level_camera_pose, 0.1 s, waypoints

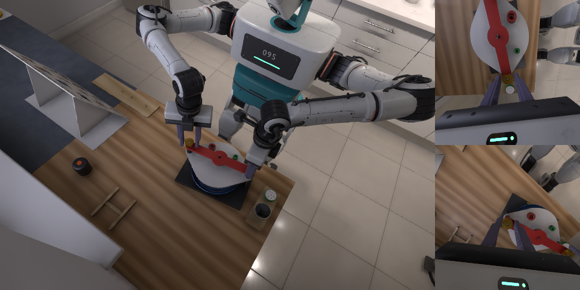R -35 680 439, 0 100 0, 100 0 -6, 38. L 166 679 351, 0 100 0, 46 0 89, 38. Base. Camera 1647, 7 84 54, 100 -8 0
R491670360500600500600500494038 L542670338500600500546500589038 B500500500

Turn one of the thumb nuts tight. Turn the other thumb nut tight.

R491670360500600499600500493022 L542670338500600500546500589022
